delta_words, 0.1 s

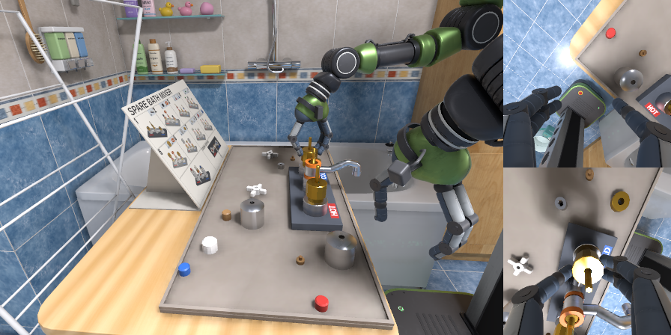R 154 298 735, 2 100 3, 96 -3 29, 36, tips 0 -27 145, 12 26 146, -12 26 146. L 223 262 334, 0 100 0, -52 0 85, 74, tips 0 46 145, 12 -45 146, -12 -45 147. Base. Camera 406, -1 43 90, 100 3 0

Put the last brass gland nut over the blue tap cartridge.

R down 1 ccw 9 open 2t500498500i500501500m500501500 L right 0 open 1t500500500i500500500m500499500 B500500500
